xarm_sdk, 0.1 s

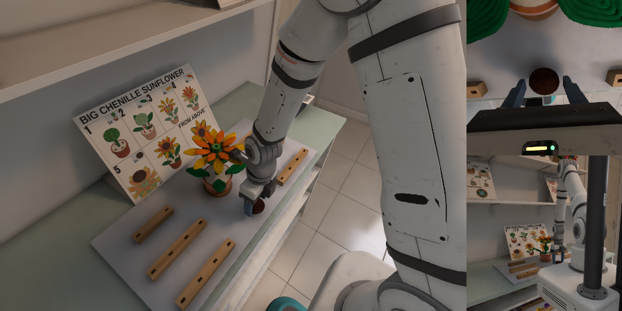R 410 -134 46, -1 0 -100, 2 -100 0, 66. Base. Camera 218 222 644, 43 -55 -71, -78 -63 2
arm.set_servo_cartesian([409.6, -133.6, 46.1, -179.8, 0.7, 1.3])
arm.set_gripper_position(513)
base.move(0.0, 0.0, 0.0)

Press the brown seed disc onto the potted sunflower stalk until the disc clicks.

arm.set_servo_cartesian([409.8, -133.6, 44.6, -179.8, 0.6, 1.2])
arm.set_gripper_position(204)
